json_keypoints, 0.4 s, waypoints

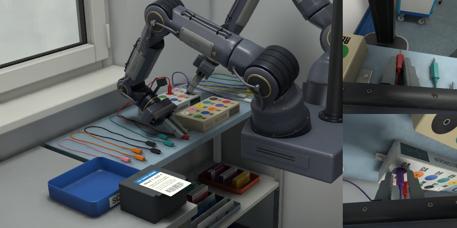R 538 -84 61, 50 28 -82, -50 87 -1, 25. L 381 174 16, -82 -7 -56, -9 100 0, 13. Base. Camera -622 1415 707, 60 -71 -36, -77 -63 -3
{"right": {"points": [478.2, -116.9, 159.7, 549.8, -103.2, 61.7, 527.0, -63.8, 61.1]}, "left": {"points": [479.9, 182.5, 84.0, 379.7, 190.4, 16.4, 382.5, 157.6, 16.3]}, "base": [0.0, 0.0, 0.000]}

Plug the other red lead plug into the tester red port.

{"right": {"points": [479.2, -99.2, 234.1, 529.7, -116.5, 124.2, 510.8, -75.5, 118.5]}, "left": {"points": [451.9, 153.9, 200.3, 379.3, 162.4, 104.6, 379.0, 142.4, 105.2]}, "base": [0.0, 0.1, 0.000]}
